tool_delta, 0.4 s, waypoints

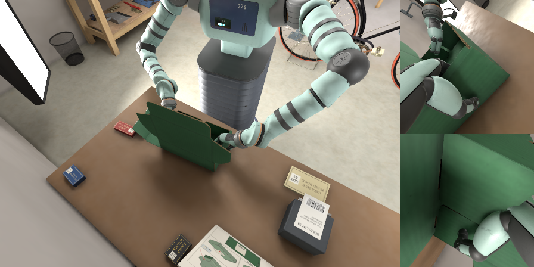R -168 717 477, -47 44 -77, 86 3 -51, 0, tips 15 28 91, 17 39 90, 5 39 51. L 64 735 421, -11 99 -4, 88 8 -47, 13, tips 13 -30 102, 18 -56 104, 3 -57 104. Base. Camera 761, -4 83 56, 100 5 0

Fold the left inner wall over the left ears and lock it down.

R510499506500496501501t502519488i503488489m501499502 L501501520497501500487t503478490i499516495m500506498 B500500500
